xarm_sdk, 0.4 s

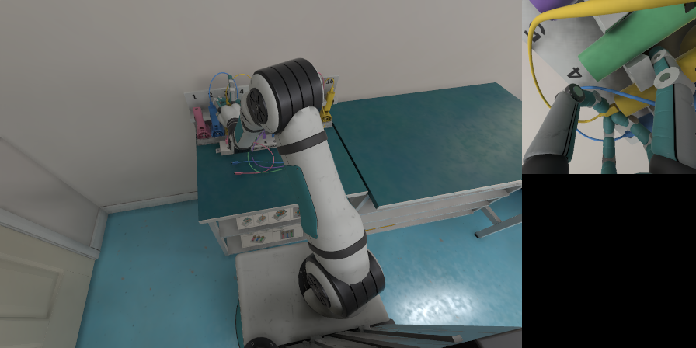R 775 185 191, 99 11 -3, -11 99 -4, 11, tips 0 -13 132, 90 -30 144, 5 12 132, -8 11 133, -90 -29 145. Base. Head -10 56. Camera 12 175 756, 55 -10 -83, -17 -99 0
arm.set_servo_cartesian([775.1, 184.8, 191.2, -125.4, 87.4, -119.0])
arm.set_gripper_position(58)
arm.move_thumb(0.0, -13.3, 132.0)
arm.move_index(90.1, -29.6, 144.2)
arm.move_middle(5.5, 11.8, 131.9)
arm.move_ring(-8.3, 11.2, 132.9)
arm.move_little(-89.9, -29.2, 145.2)
base.move(0.0, 0.0, 0.0)
head.move(-9.8, 55.8)

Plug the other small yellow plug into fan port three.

arm.set_servo_cartesian([773.3, 186.0, 180.6, -130.0, 87.2, -123.6])
arm.set_gripper_position(0)
arm.move_thumb(0.0, -0.3, 122.0)
arm.move_index(88.8, -29.4, 144.9)
arm.move_middle(0.6, 0.8, 122.9)
arm.move_ring(-0.1, 0.2, 122.8)
base.move(-0.1, 0.0, 0.0)
